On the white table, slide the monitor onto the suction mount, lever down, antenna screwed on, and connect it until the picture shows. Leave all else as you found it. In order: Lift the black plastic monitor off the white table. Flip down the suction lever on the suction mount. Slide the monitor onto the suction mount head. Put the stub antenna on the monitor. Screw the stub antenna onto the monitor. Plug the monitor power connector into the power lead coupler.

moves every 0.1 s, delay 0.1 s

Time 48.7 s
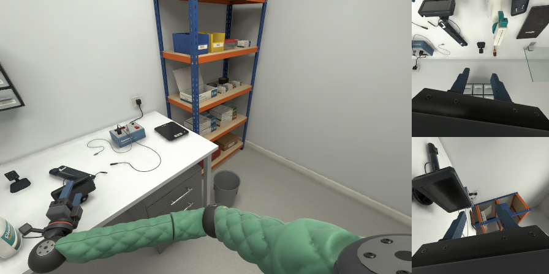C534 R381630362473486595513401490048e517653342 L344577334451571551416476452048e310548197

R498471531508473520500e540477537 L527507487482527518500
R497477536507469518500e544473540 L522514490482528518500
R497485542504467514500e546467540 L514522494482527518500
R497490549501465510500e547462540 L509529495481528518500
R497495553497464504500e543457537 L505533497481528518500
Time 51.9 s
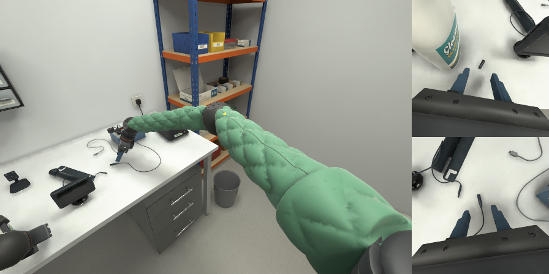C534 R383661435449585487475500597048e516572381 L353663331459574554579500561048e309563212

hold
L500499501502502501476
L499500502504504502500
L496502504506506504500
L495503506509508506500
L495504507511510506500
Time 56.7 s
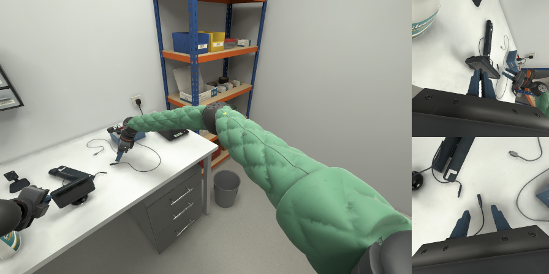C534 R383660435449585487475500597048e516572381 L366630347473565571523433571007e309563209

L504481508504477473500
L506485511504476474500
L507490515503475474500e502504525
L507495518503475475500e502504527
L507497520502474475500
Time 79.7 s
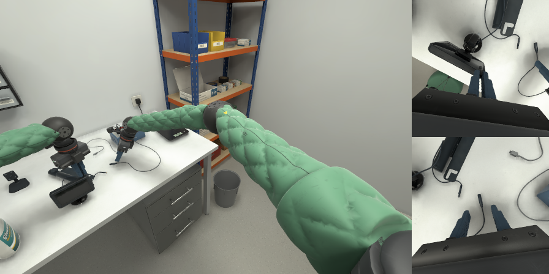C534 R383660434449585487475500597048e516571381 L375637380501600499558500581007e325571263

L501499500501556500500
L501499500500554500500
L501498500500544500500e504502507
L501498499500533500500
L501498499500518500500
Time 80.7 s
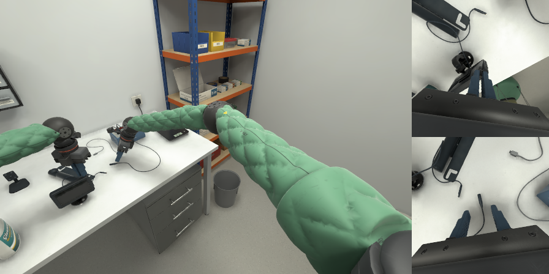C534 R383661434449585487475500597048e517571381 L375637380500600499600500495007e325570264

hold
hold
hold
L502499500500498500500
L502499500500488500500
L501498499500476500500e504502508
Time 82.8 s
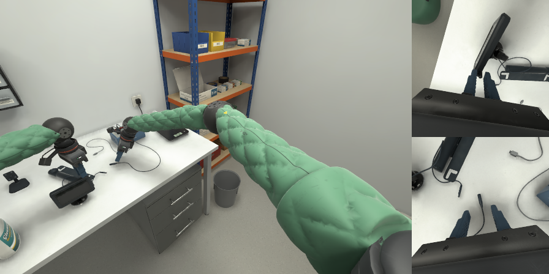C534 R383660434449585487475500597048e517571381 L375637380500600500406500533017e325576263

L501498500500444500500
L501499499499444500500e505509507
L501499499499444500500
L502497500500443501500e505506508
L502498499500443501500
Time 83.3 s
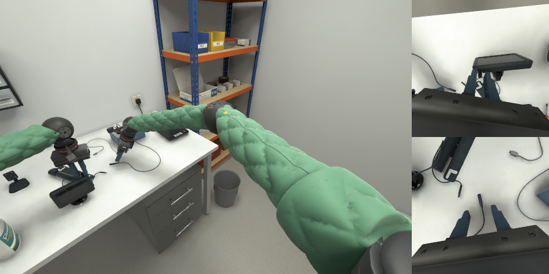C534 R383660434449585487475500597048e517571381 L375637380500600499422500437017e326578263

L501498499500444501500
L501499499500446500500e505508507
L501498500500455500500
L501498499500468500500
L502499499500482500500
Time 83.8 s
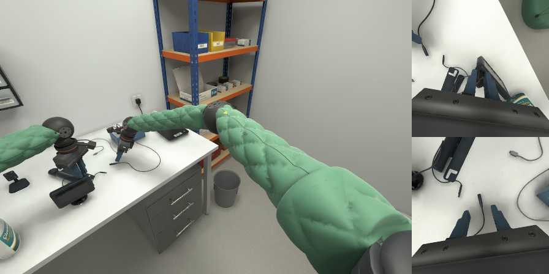C534 R383660434449585487475500597048e517571381 L375637380500600499502499400017e326581263

hold
hold
L501498499500500501483
hold
L501498500500500500500
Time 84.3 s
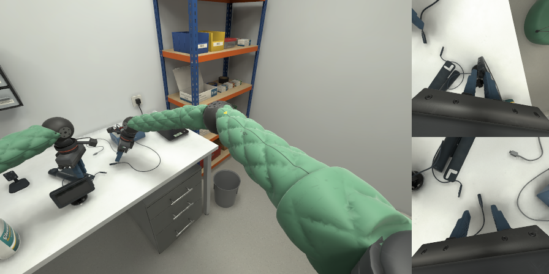C534 R383660434449585487475500597048e517571381 L375637380500600499513499401007e326581263

hold
hold
hold
L501498499500511500500
L501498499500525500500
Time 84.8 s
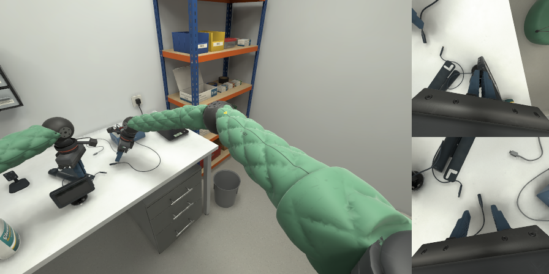C534 R383660434449585487475500597048e517571381 L375637380500600499508499400007e326581263

L501498500501540500500e503497507
L502498500500550500500
L501498499500555500500
L502498499500557500500e503498507
L501498499500556500500
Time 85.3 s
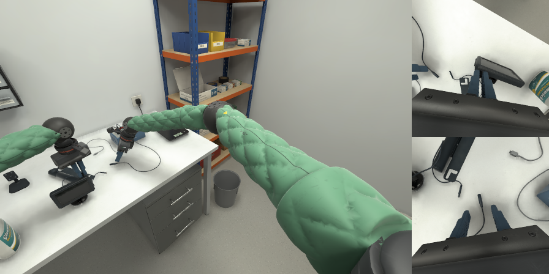C534 R383660434449585487475500597048e517571381 L375637380500600500428500430007e326578263

L501498499500556500500
L501498500500558500500e503496507
L501498499500556500500
L501498499500557500500
L501498499500557500500e504500508
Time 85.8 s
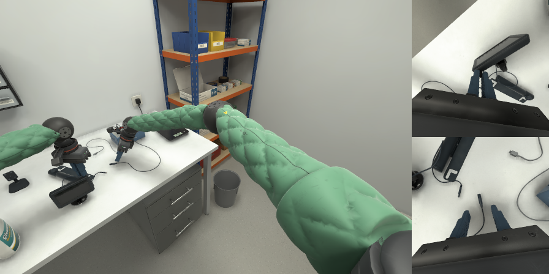C534 R383660434449585487475500597048e517571381 L375637380500600500403500524007e325575263

L500498500500557500500
L500498500500557500500e503498506
L501498500501556500500
L501498500501557500500
L501498500501558500500e503499506
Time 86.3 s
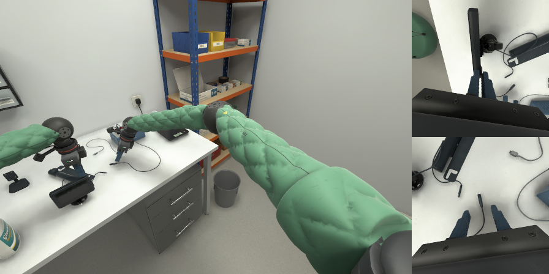C534 R383660434449585487475500597048e516571381 L375637380501600500469501595007e325574263

L501498500500557500500
L501498500500557501500
L502498500501557500500e503499506
L502498499501557500500
L501498499501557500500
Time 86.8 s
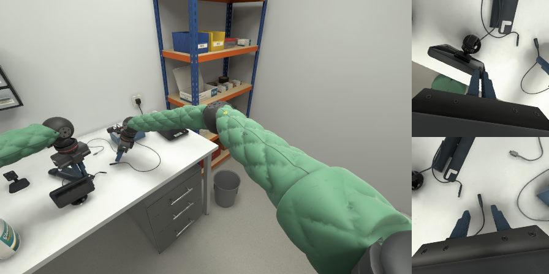C534 R383660434449585487475500597048e517571381 L375637380500600500565500576007e325571263

L501498499500556500500e504500508
L501498500500555500500
L501498500500545500500
L501498499500533500500
L501498499500518500500
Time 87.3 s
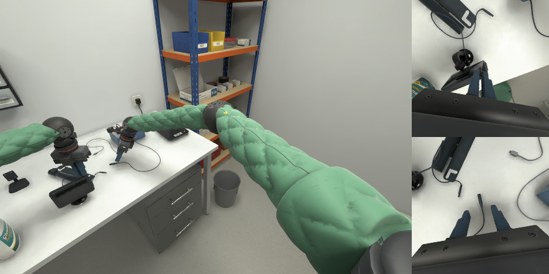C534 R383660434449585487475500597048e517571381 L375637380501600500600499501007e325570264

L501498499500507500500
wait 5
L501497499
hold
hold
hold
hold
L501497499500502500500
L501498499500504500500e504500508
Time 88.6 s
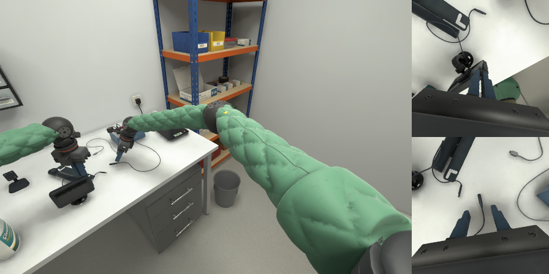C534 R383660434449585487475500597048e517571381 L375637380501600500600499494006e325570263

L501498499500505501500
L501498499500505501500
L501498499500504500500
R502498498 L501498499500499500500
hold
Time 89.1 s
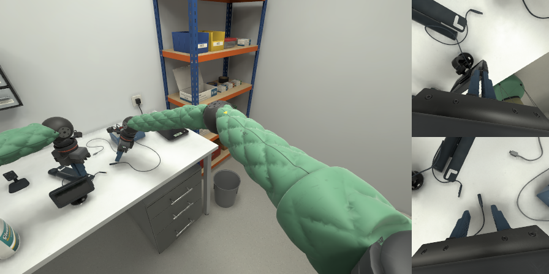C534 R383660434449585487475500597048e517571381 L375637380501600500599499488007e325569263

hold
R501498499
hold
L501498499500500500519
hold
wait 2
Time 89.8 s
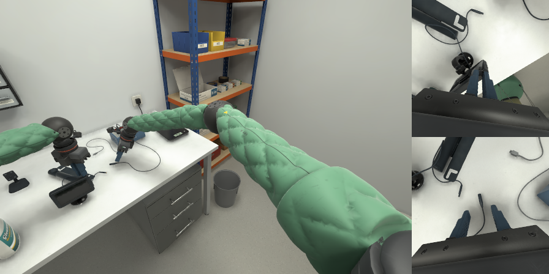C534 R384660434449585487475500597048e517571381 L375637380501600500599499489026e325569263

L502497500500500501514
L502489500
L502478500
L501472499
L501472499
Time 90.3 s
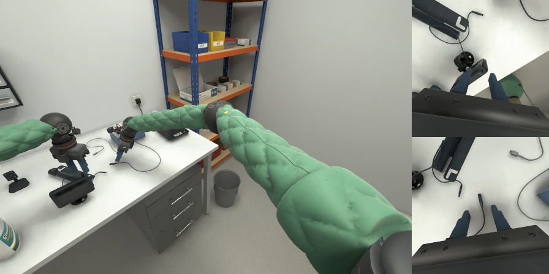C534 R384660434449585487475500597048e517571381 L375630380500600500599500489040e325566263

L501482499
L501491500
L501498500
hold
Le504500508
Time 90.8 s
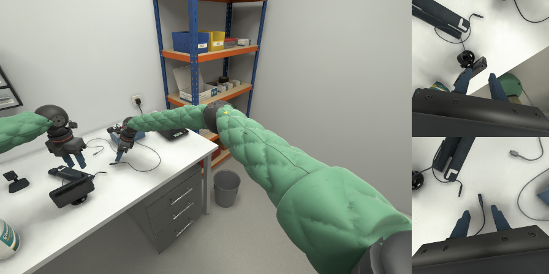C534 R384660434449585487475500597048e517571381 L375626380500600500599500489040e324565263

Le504490509
Re487513495 Le504481509
Re486513495 Le504477509
Le505475509
Le506476510
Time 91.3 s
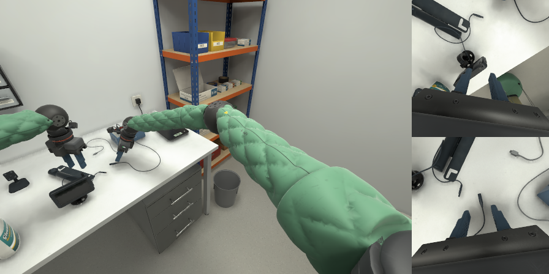C534 R384660434449585487475500597048e517571381 L375626380500600500599500489040e325554264

Le507477511
Le508476511
Le509477512
Le510475512
Le510481513
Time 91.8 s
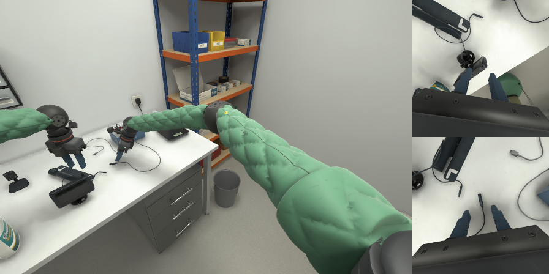C534 R384660434449585487475500597048e517571381 L375626380500600500599500489040e327538266

hold
hold
hold
L501501503500496499508
L500505507500491499500e507507515
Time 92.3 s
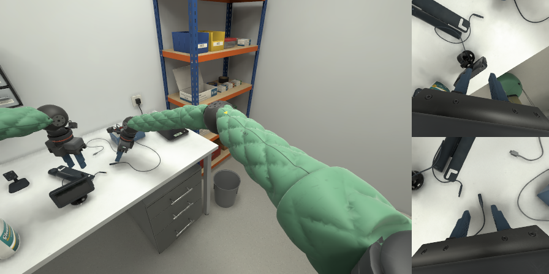C534 R384660434449585487475500597048e517571381 L375626380501600500600499491047e328535267

L499510513500484499500e510510521
L498514518499478499500e512513524
L497520523499472498500e514519528
L496523526499468498500e516522531
L496524528499466498500e518524533
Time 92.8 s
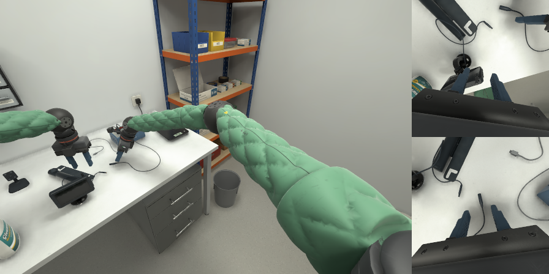C534 R384660434449585487475500597048e517571381 L373635391504600499594496533048e333540276

L496524528498465498500e520524533
L496523528498465498500e521525532
L496523527498466498500e522527532
L496524528497465499500e525529533
L496524528497466499500e527529533
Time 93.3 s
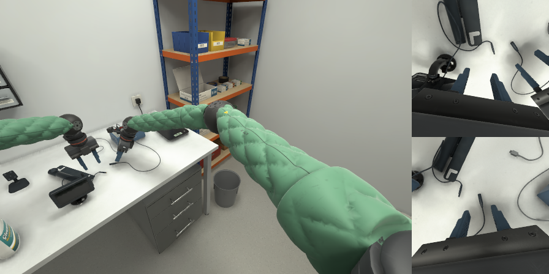C534 R384660434449585487475500597048e517571381 L370648406509600498556497583048e342549288

L497521526497469499500e528527532
L497517521498474499500
L498512515499481499500
L499507509499488499500
L500502504500494500500
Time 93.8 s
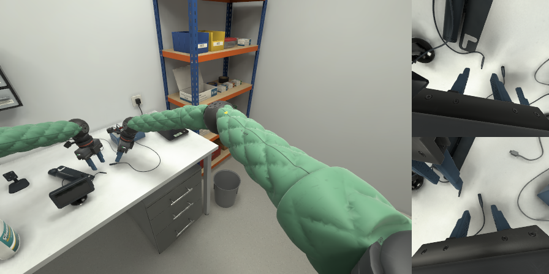C534 R384661433449585487475500597048e517571380 L368658416512599498518500598048e349557297

L501499501
hold
hold
hold
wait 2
R499500499499500502480 L500504499499500499476
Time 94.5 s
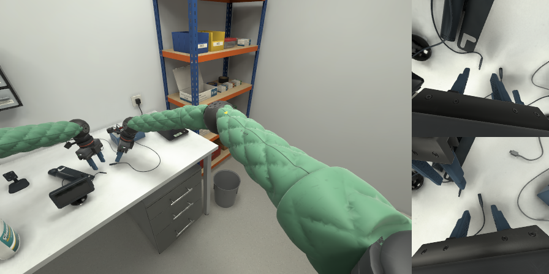C534 R383661433449585487475500597048e517571381 L368658416512599499516499599048e350557297

R495502498499500505500 L500511499499500498500
R490507497498499509500 L500520499500500497500
R486510497497499512500 L499523500500500497500e514529511
R485511496496499512500 L500521499e515525512
R486511496497499511500 L501514500500500499500e515521513
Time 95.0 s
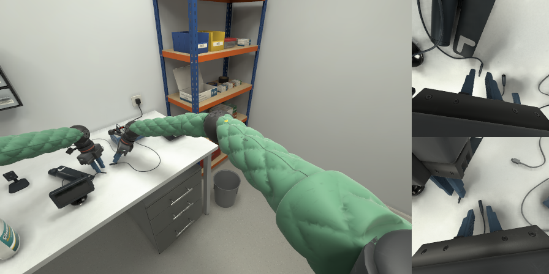C534 R377665433437576482474501596028e516583379 L368668416517599497516500599024e351564299

R491509496499500508500 L502507499
R495509496499500504500 L502504498
R497504498500500502500 L502500499
R498503498 L501499499
hold
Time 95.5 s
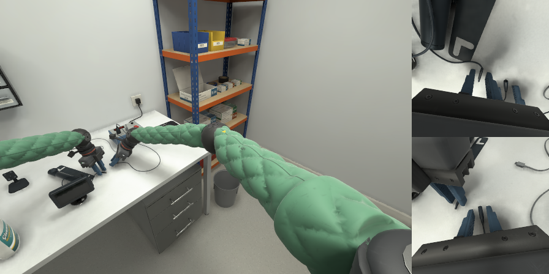C534 R374669432432571481473500596028e514590376 L368671416517598497516500599024e352566299

hold
R501498499500500500472 L501498500500500500476
hold
L501498499
hold
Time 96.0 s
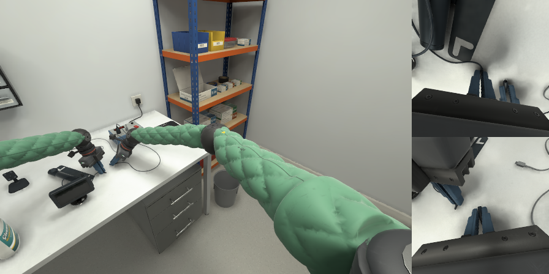C534 R374670432432571481473500596009e514590376 L368671416517598497516500599005e352566299

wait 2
L500493500500499500500
L499487502500497500500
L495484506500493500500
L491485510500487501500
L486489515500481501500
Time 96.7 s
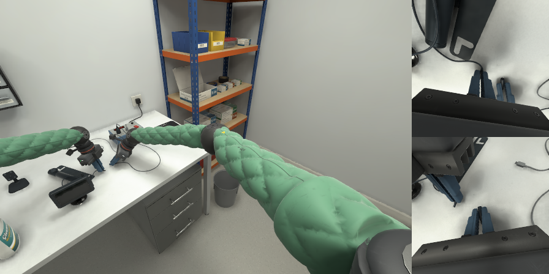C534 R374670432432571481473500596009e514590376 L366666418518598499509500600005e352565299

L485493519500478500500e524515521
L489501518500480500500
L495506516500484500500
L501511510500490501500
L505510505501495501500
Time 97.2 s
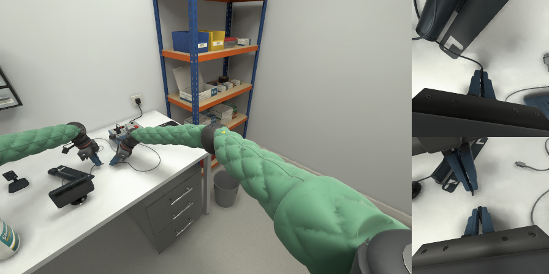C534 R374669432432571481473500596009e514590376 L360667427518598504476501597005e358568305

L506509502
L504506500
L503503499500500500500
L502501499
hold
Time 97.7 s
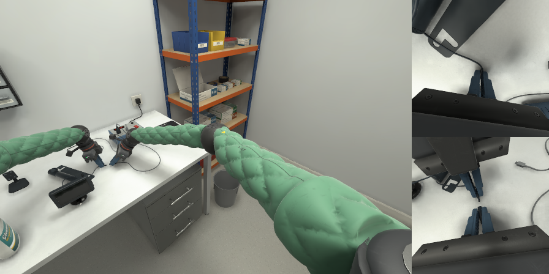C534 R374669432432571481473500596009e514590376 L362671429517598505473500596005e360571306

hold
hold
hold
hold
L507499501506500498500
L512497502511500495500
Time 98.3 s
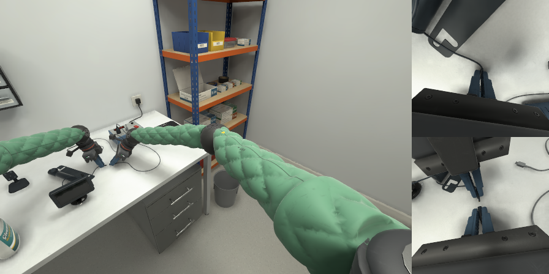C534 R373669432432571481473500596009e513590376 L362671429518598507473498596005e358571305

L511498501510500493500e496513495
L509499501506500492500
L509500501502500494500
L507500501
R502498500 L506501500
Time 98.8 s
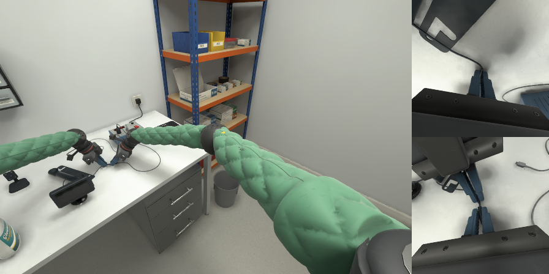C534 R374670432432571481473500596009e514591377 L366670430527595516472492596005e354572301

hold
hold
L504502499500500500500
L505501500499500503500
L506500500498500507500
L507499500498500509500
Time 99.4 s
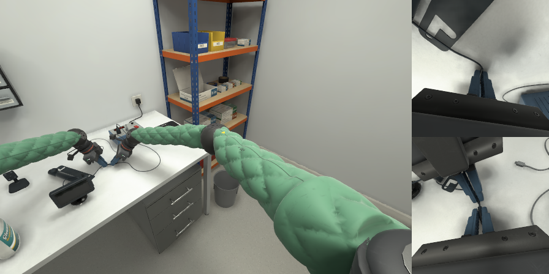C534 R374670432432571481473500596009e514590377 L366670430524596515472491596005e355570302

L507498500498500508500
L504498500498500505500
hold
hold
L504499499
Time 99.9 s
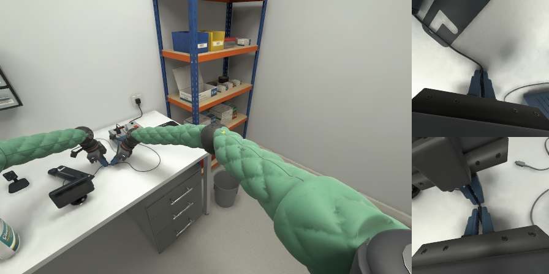C534 R374670432432571481473500596009e514590376 L367670430515598513473491596005e357568304

L506499500
L507499500
L509499501500501500500
L509499501
L509499501
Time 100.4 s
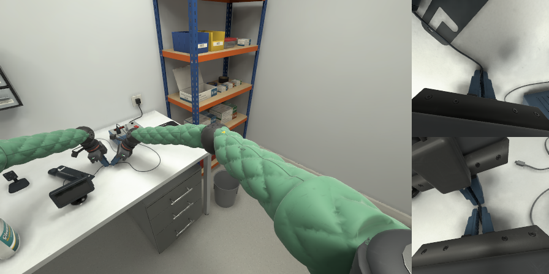C534 R374670432432571481473500596009e514590376 L368670431514598513473491596005e357568304

L507499500
hold
L504499499
L501499498
L498499497
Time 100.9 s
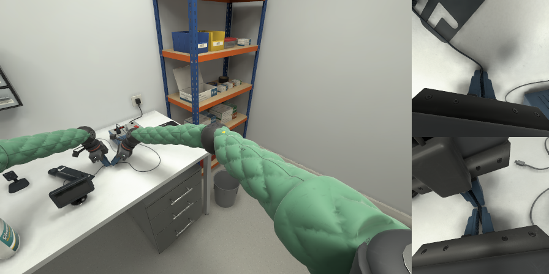C534 R374670432432571481473500596009e514590376 L369670431515598514473491596005e357568304

L496499497
L496499497
L497498497
hold
hold
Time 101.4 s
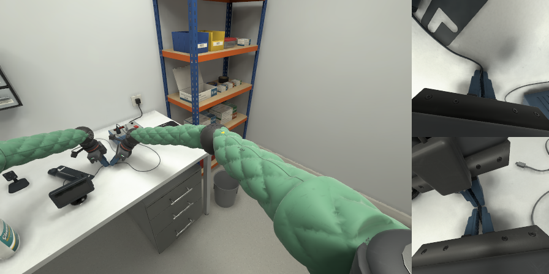C534 R373670431432571481473500596009e513591376 L368670430516598514473491596005e356568303

hold
L502498499e515509513
L505498500
L507498501
L507498501
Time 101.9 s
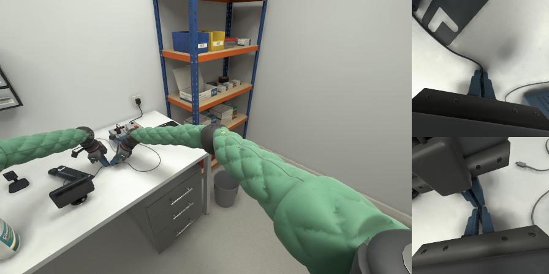C534 R374670432432571481473500596009e514590376 L368670430515598513473491596005e357567304

L504498500
R499498499500500501517 L501498498500500500517
L500498498
hold
hold
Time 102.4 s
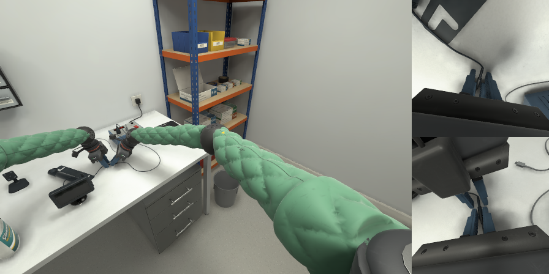C534 R373670432432571481473500596026e513591376 L368670430514598513473491596022e357567304

R502497499 L500497499
R503490499 L499491499
R505481500500500500540 L497481498500500500540
R509467502500500500540e501486502 L494467497500500500540
R513456503501500500523 L489456495500500500540
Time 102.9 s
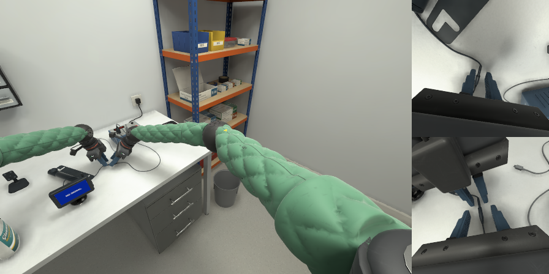C534 R375663432432570481473500596066e518586378 L367664429515598513473491596032e355563302

R517448504 L487449495500500500538
R518449503500500500500 L485449494
R518450505e510479505 L484450494e502483501
R517453505e507480504 L484453495e504483502
R513464503 L489463496e505493505
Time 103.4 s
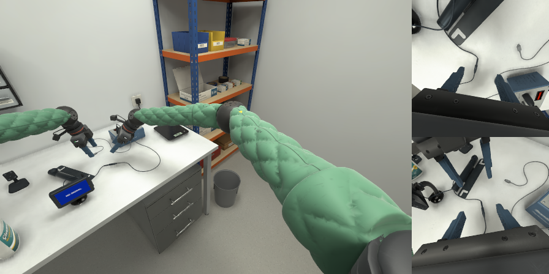C534 R383641434432571482473499596070e528573383 L359641427515598513473491596070e349552297

R509476502 L494476497e507501506
R505487501 L497488498
L499495499
hold
hold
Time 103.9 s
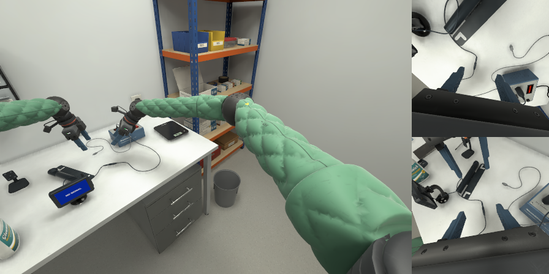C534 R386632435432571481473500596070e533566385 L356633427515598513473491596070e348546295

hold
hold
R501497498 L501498498
L501498498
hold
hold
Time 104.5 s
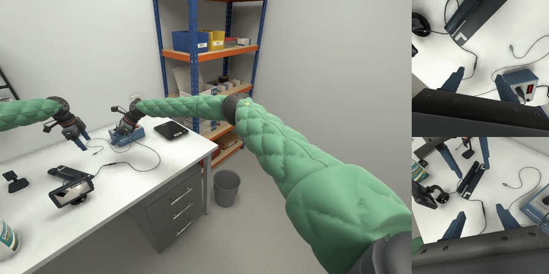C534 R386632435432571481473500596070e533565385 L356632426515598513473491596070e348545295

hold
hold
hold
hold
hold
